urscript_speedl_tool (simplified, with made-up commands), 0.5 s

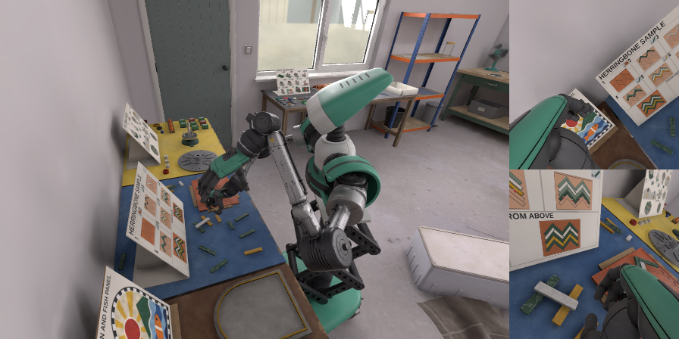R -163 797 864, -14 98 -16, -76 -1 64, 11, tips 18 29 107, 18 66 108, 6 43 74, -10 40 66, -21 39 59. L -67 434 561, 0 100 0, 98 0 20, 96, tips 15 12 123, 21 -106 124, 4 -106 125, -13 -107 122, -28 -104 102. Base. Camera 837, 2 55 84, 100 -3 0

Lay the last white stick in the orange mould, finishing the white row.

right: speedl(in_tool([0.027, 0.001, 0.016, 0.00, 0.00, 0.01]), a=5)
right: rq_move(226)
right: set_thumb([0.000, 0.000, 0.000])
right: set_index([0.000, 0.000, 0.000])
right: set_middle([0.000, 0.000, 0.000])
right: set_ring([0.000, 0.000, 0.000])
right: set_little([0.000, 0.000, 0.000])
left: speedl(in_tool([0.000, 0.000, 0.000, 0.00, 0.00, 0.00]), a=5)
left: rq_move(0)
left: set_thumb([0.000, 0.000, 0.000])
left: set_index([0.000, 0.000, 0.000])
left: set_middle([0.000, 0.000, 0.000])
left: set_ring([0.000, 0.000, 0.000])
left: set_little([0.000, 0.000, 0.000])
set_base([0.000, 0.000, 0.000])
